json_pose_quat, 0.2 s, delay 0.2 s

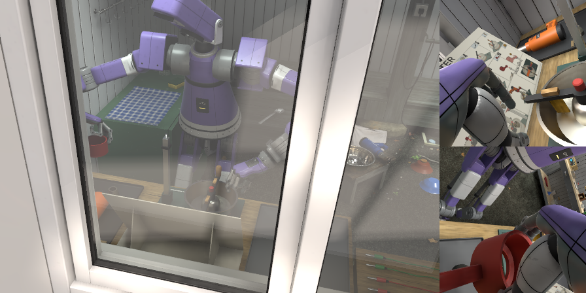R 365 -322 223, 30 29 -91, -71 71 -1, 76, tips 16 2 124, 24 94 125, 6 93 125, -10 42 57. L 428 221 173, 13 -22 -97, -49 84 -26, 23, tips 15 -20 124, 15 -73 125, 7 -44 74, -10 -40 66. Base. Camera 1659 399 1087, -84 -17 -51, -22 97 5
{"right": {"position": [0.365, -0.322, 0.223], "rotation": [0.197, -0.376, 0.902, 0.076], "gripper": 0.076, "thumb": [0.016, 0.002, 0.124], "index": [0.024, 0.094, 0.125], "middle": [0.006, 0.093, 0.125], "ring": [-0.010, 0.042, 0.057]}, "left": {"position": [0.428, 0.221, 0.173], "rotation": [0.031, -0.258, 0.957, -0.125], "gripper": 0.023, "thumb": [0.015, -0.020, 0.124], "index": [0.015, -0.073, 0.125], "middle": [0.007, -0.044, 0.074], "ring": [-0.010, -0.040, 0.066]}, "base": [0.000, 0.000, 0.000]}

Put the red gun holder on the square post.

{"right": {"position": [0.364, -0.261, 0.307], "rotation": [0.192, -0.375, 0.903, 0.078], "gripper": 0.062, "thumb": [0.016, 0.033, 0.122], "index": [0.023, 0.077, 0.125], "middle": [0.006, 0.079, 0.124]}, "left": {"position": [0.428, 0.221, 0.174], "gripper": 0.024, "index": [0.015, -0.074, 0.125], "middle": [0.007, -0.044, 0.075]}}
